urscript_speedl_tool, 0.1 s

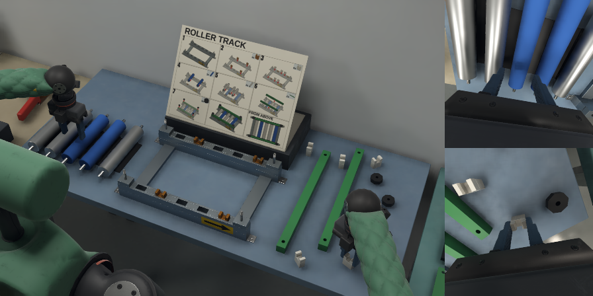R 329 1286 908, 0 100 0, 67 0 -75, 29. L -487 1235 1356, 0 100 0, 90 0 -43, 57. Base. Camera 1322, -1 69 72, 100 1 0

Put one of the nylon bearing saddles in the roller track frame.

speedl(in_tool([-0.005, -0.002, -0.030, 0.00, 0.00, 0.00]), a=5) # right
rq_move(252) # right
speedl(in_tool([0.000, 0.000, 0.000, 0.00, 0.00, 0.00]), a=5) # left
rq_move(123) # left
set_base([0.000, 0.000, 0.00])
